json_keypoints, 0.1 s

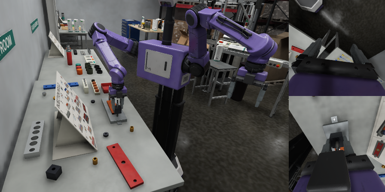R 413 -62 87, 0 0 -100, 87 -50 0, 40. L 301 539 325, 0 0 -100, 0 100 0, 94. Base. Camera 1096 617 635, -73 -53 -44, -61 79 8
{"right": {"points": [413.1, -62.3, 207.1, 387.4, -47.5, 87.1, 438.9, -77.3, 87.2]}, "left": {"points": [300.7, 539.3, 444.9, 300.9, 596.3, 324.9, 300.8, 482.3, 324.9]}, "base": [0.0, 0.0, 0.000]}

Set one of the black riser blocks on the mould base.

{"right": {"points": [412.5, -62.3, 185.7, 391.3, -49.8, 65.6, 434.2, -74.6, 65.7]}, "left": {"points": [300.6, 539.6, 444.8, 300.9, 596.6, 324.8, 300.7, 482.6, 324.8]}, "base": [0.3, 0.0, -0.001]}
